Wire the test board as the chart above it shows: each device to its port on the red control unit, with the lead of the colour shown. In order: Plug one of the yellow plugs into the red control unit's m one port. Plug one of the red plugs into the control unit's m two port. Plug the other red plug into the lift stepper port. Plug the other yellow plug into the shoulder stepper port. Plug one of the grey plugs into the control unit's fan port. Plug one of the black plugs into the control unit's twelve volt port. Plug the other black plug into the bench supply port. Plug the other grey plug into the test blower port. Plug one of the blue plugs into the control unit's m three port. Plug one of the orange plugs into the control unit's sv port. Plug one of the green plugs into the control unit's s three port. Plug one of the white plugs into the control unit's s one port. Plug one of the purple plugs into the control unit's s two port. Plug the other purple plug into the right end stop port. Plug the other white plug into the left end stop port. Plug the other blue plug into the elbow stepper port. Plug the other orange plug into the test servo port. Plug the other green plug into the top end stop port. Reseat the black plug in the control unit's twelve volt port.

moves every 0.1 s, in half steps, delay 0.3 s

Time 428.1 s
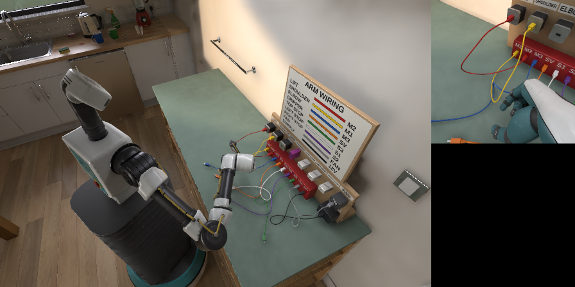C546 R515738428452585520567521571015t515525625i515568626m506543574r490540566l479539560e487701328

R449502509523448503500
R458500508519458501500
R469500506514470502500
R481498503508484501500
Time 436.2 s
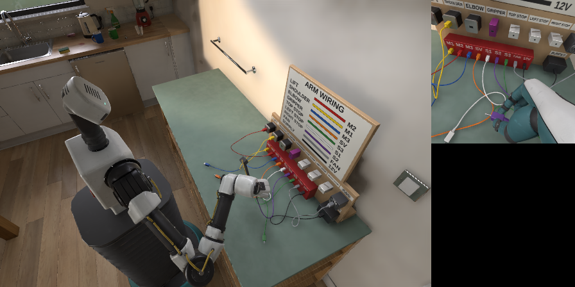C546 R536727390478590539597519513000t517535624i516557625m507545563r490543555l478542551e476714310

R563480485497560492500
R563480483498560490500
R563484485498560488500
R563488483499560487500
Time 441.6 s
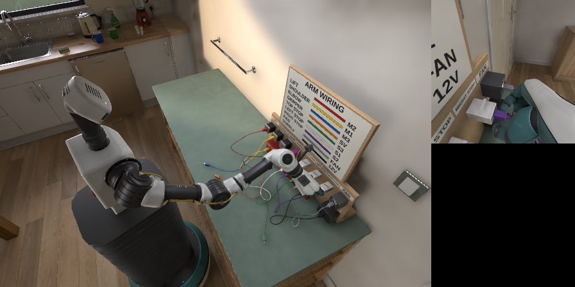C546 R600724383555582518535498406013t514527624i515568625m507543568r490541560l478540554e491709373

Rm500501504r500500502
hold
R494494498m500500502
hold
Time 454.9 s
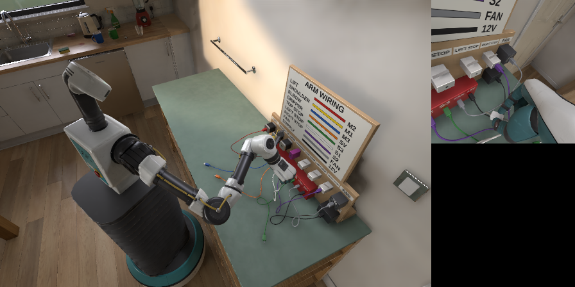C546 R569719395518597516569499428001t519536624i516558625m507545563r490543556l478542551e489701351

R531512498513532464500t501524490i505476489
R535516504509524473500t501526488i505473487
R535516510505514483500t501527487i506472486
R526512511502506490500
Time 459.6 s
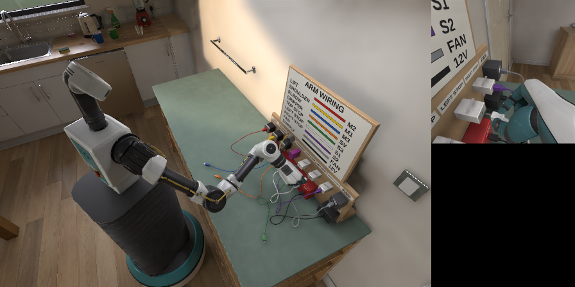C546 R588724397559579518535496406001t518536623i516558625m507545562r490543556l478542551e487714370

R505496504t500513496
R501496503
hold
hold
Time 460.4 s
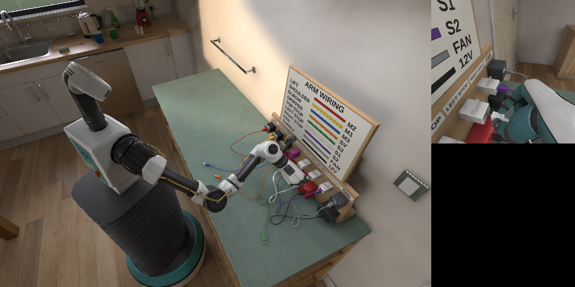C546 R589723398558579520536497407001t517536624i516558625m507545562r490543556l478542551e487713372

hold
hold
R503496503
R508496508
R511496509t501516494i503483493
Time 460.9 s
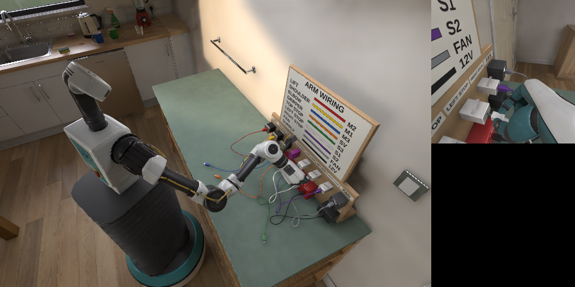C546 R589723398558579520536497407001t517536624i516558625m507545562r490543556l478542551e487713372

R511498509t501518493i504479492
R511498511t502521492i504476490
R512498512t503524490i504473488
R512500512t505526488i502470484
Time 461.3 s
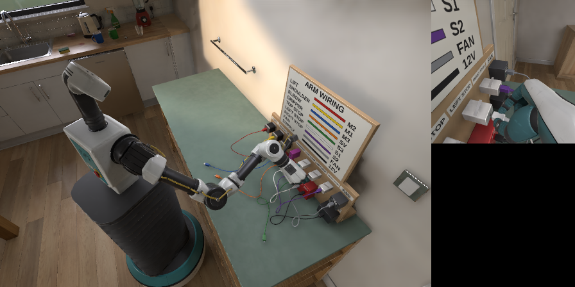C546 R591723399558579520536497407000t515537623i518559626m507545563r490543556l478542551e488713375

R511500511t506527487i503469483
R507500509t508527487
Ri505470484
hold
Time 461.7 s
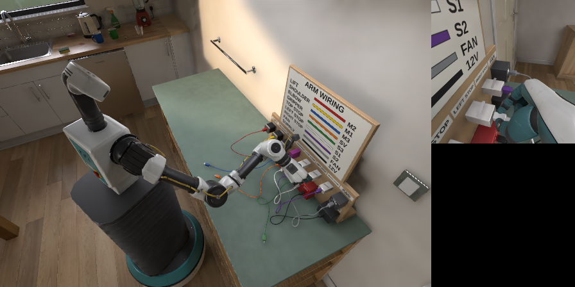C546 R593723399558579519536497407000t514537623i516559625m507545562r490543556l478542551e489713378

hold
R501500507t504514495i502484494
R498500506t500499500i500499500
R496500505t500497500i500502500
Rt500495500i500503500
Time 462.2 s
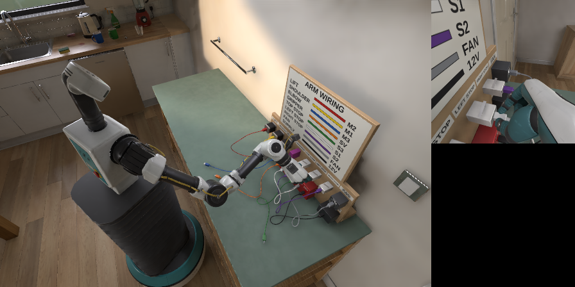C546 R593723399558579519536497407000t514538623i516559625m507545563r490543556l478542551e489713378

R497500503t501492500i500505499m500500502r500499502l500499501
Rt501493501i500504499m500497504r500496504l501497503
Rt501495501i500504499m500499505r500499505l501497505
Ri500501500m500499508r500499503
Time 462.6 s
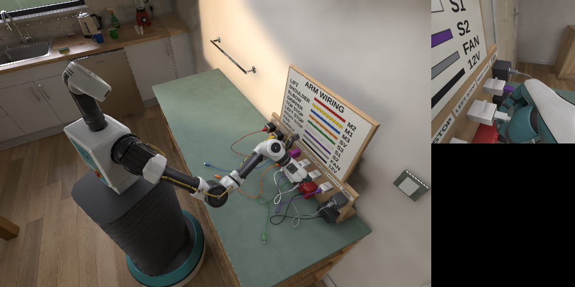C546 R593723400558579520536497407005t514534623i515564626m507545563r490543556l478542551e489713377

Rr500501505l500500505
Rm500500505
Ri500499500
Rm499500502r500500502l500500502
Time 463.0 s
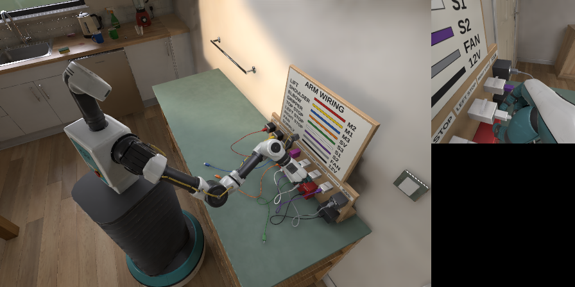C546 R593724400558579520536497407012t514528624i515568625m507543571r490541561l479539556e488713377

R496494498
Rr500499501
Rr500499501
R496496498
hold
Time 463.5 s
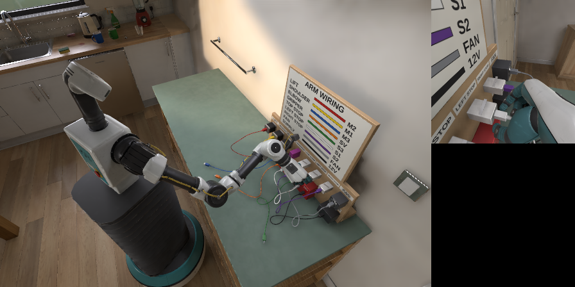C546 R593723400558579520536497407012t514528624i516567625m506543574r490541566l478539560e488713377

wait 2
R494492500t500498500i499501500
R490486498
R483474495
R475462492
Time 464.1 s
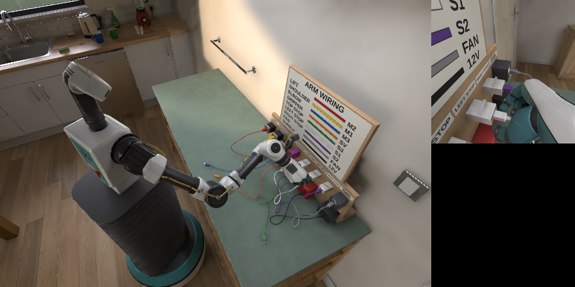C546 R592723400558579520536497407012t514528624i516567625m506543574r490540566l478539560e488713376

R466448492499496502500
R460438498498488504500
R457442514496474509500
R460454533492462514500
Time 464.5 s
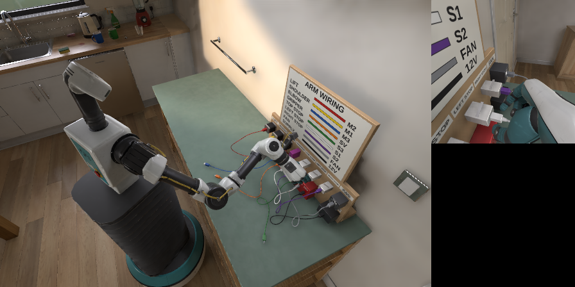C546 R588717399558579520537497407014t514526624i515568625m506543574r490540566l478539560e489712371

R459472550490450518500
R459486561490444519500
R453496565490440518500
R447502564491438516500
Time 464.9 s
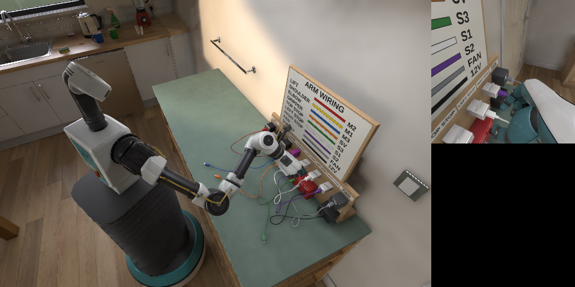C546 R581708403547584528555497416014t514526624i515568625m506543574r490540566l478539560e490707364

R439510561493438517500
R433514561494436515500
R428518558495436513500
R422522556497436512500
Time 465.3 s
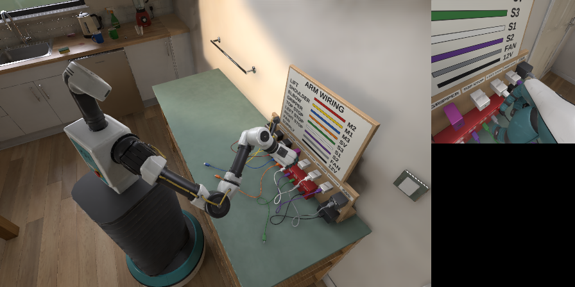C546 R570709417522590537584501447015t514526624i515568625m506543574r490540566l478539560e491704358

R415526553500438511500
R407528552502438510500
R402532548503438508500
R396536545506436507500
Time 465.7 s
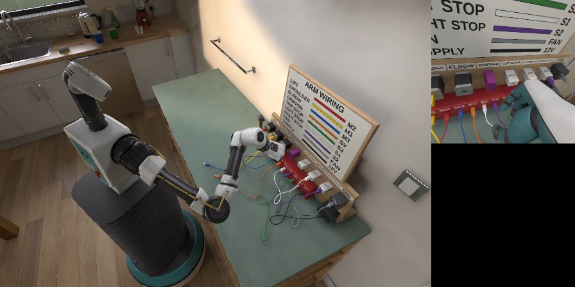C546 R552715430494593537599509494015t514526624i515568625m506543574r490540566l478539560e490698349

R396538541508438508500
R391540537512440507500
R388544533515442506500
R388548529515446506500
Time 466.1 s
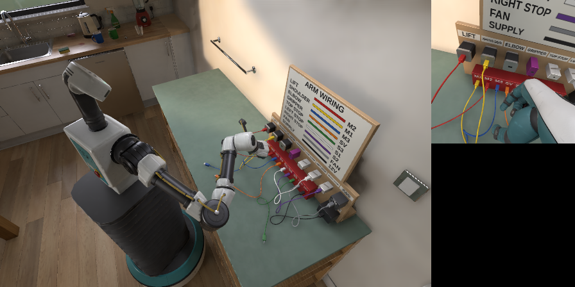C546 R531722439474591533592513538015t514526624i515568625m506543574r490540566l478539560e489687339

R390550525517450505500
R390552519520452504500
R397554513520456504500
R409554509517462505500
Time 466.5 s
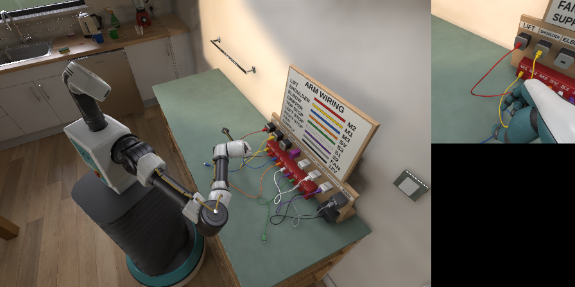C546 R508732445458586528569510571015t514526624i515568625m506543574r490540566l478539560e485692336

R432542506514474504500
R459528504510484502500
R479514504
hold
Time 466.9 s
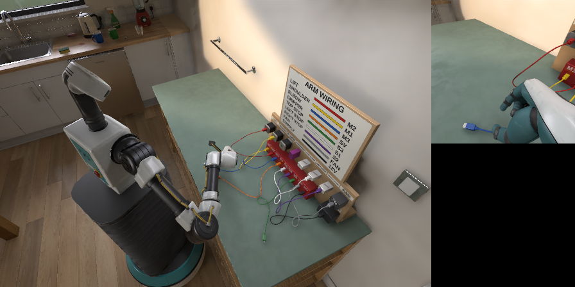C546 R490742447449582527549502587015t514526624i515568625m506543574r490540566l478539560e475707337

hold
hold
hold
R499498502
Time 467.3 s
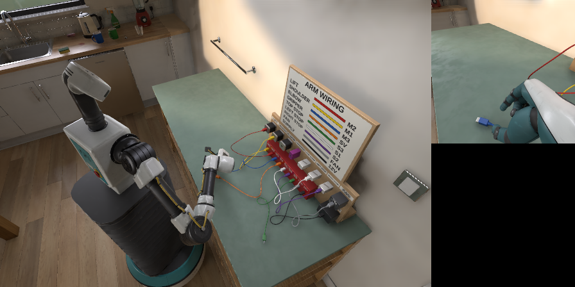C546 R486745447448581527545500589015t514526624i515568625m506543574r490540566l478539560e472710337

R500500504
hold
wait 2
R493506506
R486516512
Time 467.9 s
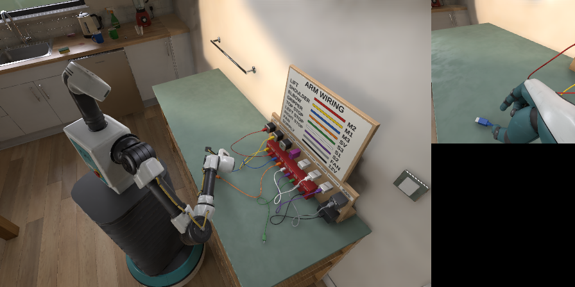C546 R487745448448581527545500589015t514526624i515568625m506543574r490540566l478539560e472711338

R474532520
R466544525
R464550524
R469548522498498499500
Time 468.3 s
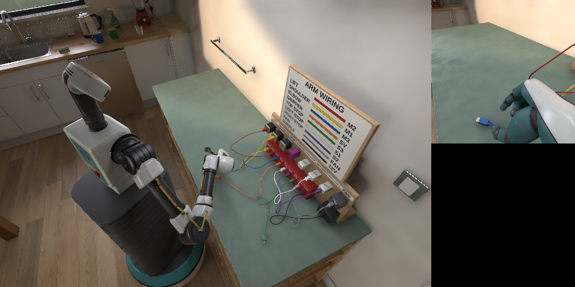C546 R485747449448581527545500589015t514526624i515568625m506543574r490540566l478539560e465720342

R479540515
R488530508
R495520502
R497512501
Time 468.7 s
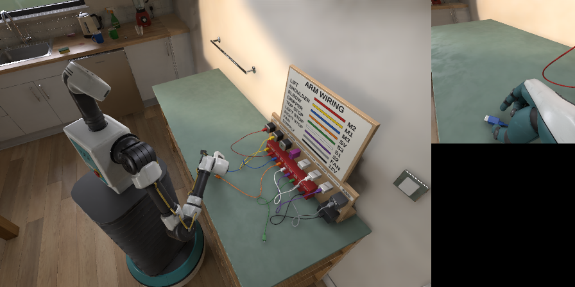C546 R479758454447581526545500589015t514526624i515568625m506543574r490540566l478539560e450733353

hold
hold
R497502503500502500500t500504500i500496500
hold
